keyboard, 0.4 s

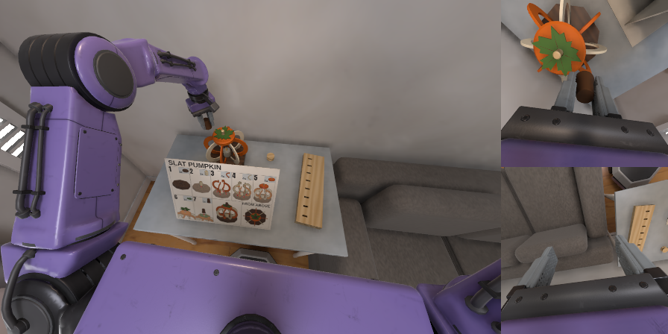R 583 244 64, 0 100 0, -99 0 14, 94. L -180 496 521, 0 100 -1, -83 -1 -55, 28. Base. Head 8 58. Camera 764, 0 85 53, 100 0 0

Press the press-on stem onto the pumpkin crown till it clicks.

L> d38 f20 w8 x28
